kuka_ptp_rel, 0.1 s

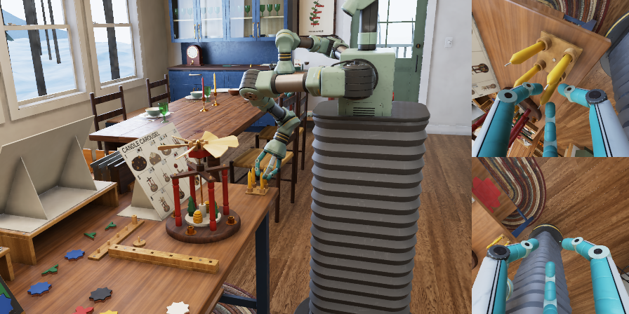R joints 114 68 -98 119 -117 121 -15, 389 -351 356, 0 0 -100, -90 -43 0, 44, tips 0 -30 146, 26 15 147, -26 15 147. L joints 89 -11 -130 105 -140 100 -39, 394 14 81, 34 39 -86, -56 -65 -51, 30, tips 0 23 146, 20 -11 147, -20 -12 146. Torso joints 482. Base. Camera -21 1588 672, 31 -90 -30, -95 -31 -3

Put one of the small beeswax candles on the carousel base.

R: GRIP(44.0)
L: GRIP(30.3)
